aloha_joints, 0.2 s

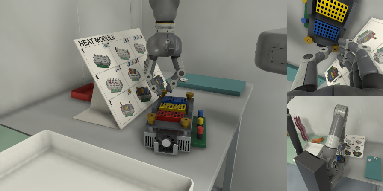R joints 0 31 21 128 -34 29 -16, 449 133 107, 0 0 -100, 63 78 0, 17, tips 0 -21 176, 30 17 178, 0 19 179, -30 17 178. Torso joints 846. Base. Camera -67 699 361, 69 -64 -35, -68 -73 0
[0.000, 0.541, 0.367, 2.234, -0.586, 0.510, -0.282, 0.11, 0.000, -0.021, 0.176, 0.030, 0.017, 0.178, 0.000, 0.019, 0.179, -0.030, 0.017, 0.178, 0.846, 0.000, 0.000, 0.000]

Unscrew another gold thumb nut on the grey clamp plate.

[0.094, 0.567, 0.471, 2.234, -0.725, 0.535, -0.680, 0.01, 0.000, -0.019, 0.176, 0.030, 0.017, 0.178, 0.000, 0.012, 0.177, -0.030, 0.017, 0.178, 0.846, 0.000, 0.000, 0.000]
